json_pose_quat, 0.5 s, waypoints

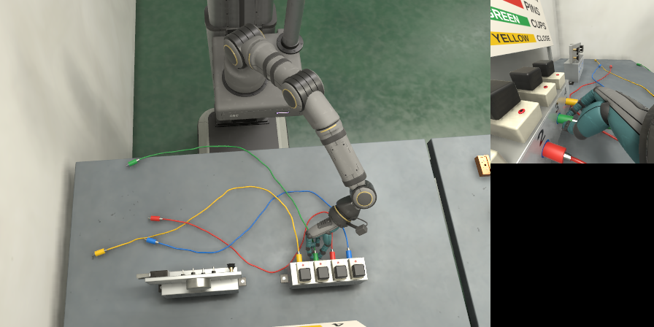R 643 154 49, 71 -9 -69, -13 -99 0, 2, tips 10 30 103, 13 50 105, 5 38 52. Base. Camera 853 -57 1282, -37 3 -93, 7 100 0
{"arm": {"position": [0.643, 0.154, 0.049], "rotation": [0.023, 0.918, -0.059, 0.391], "gripper": 0.002, "thumb": [0.010, 0.030, 0.103], "index": [0.013, 0.050, 0.105], "middle": [0.005, 0.038, 0.052]}, "base": [0.000, 0.000, 0.000]}

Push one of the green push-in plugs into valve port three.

{"arm": {"position": [0.640, 0.154, 0.049], "rotation": [0.022, 0.918, -0.050, 0.392], "gripper": 0.000, "thumb": [0.020, 0.058, 0.089], "index": [0.019, 0.020, 0.088], "middle": [0.005, 0.037, 0.053]}}
